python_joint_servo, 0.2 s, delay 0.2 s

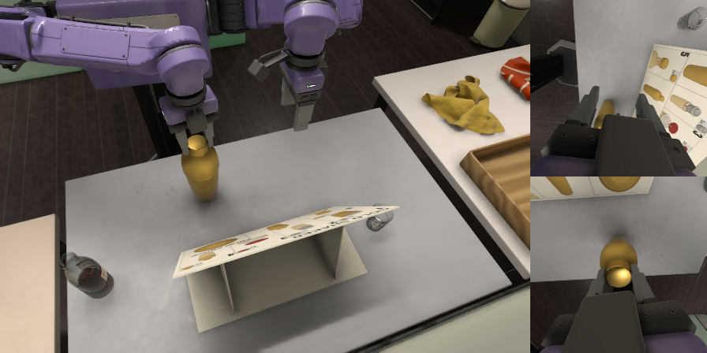R joints 119 -3 80 67 -22 -113 91, 474 96 205, 0 0 -100, 24 -97 0, 42. L joints 116 59 92 97 -12 -149 -164, 474 302 257, 0 0 -100, 100 7 0, 66. Torso joints 655. Base. Camera 934 114 738, -54 16 -83, 22 97 4
right.servo_j([2.081, -0.048, 1.404, 1.167, -0.386, -1.969, 1.587])
right.gripper.move(0.042)
left.servo_j([2.029, 1.034, 1.613, 1.686, -0.211, -2.599, -2.858])
left.gripper.move(0.066)
torso.move(0.655)
base.move(0.000, 0.000, 0.000)

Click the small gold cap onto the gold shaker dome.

right.servo_j([2.105, -0.031, 1.426, 1.156, -0.344, -2.028, 1.605])
right.gripper.move(0.075)
left.servo_j([2.025, 1.035, 1.615, 1.688, -0.215, -2.595, -2.860])
torso.move(0.656)
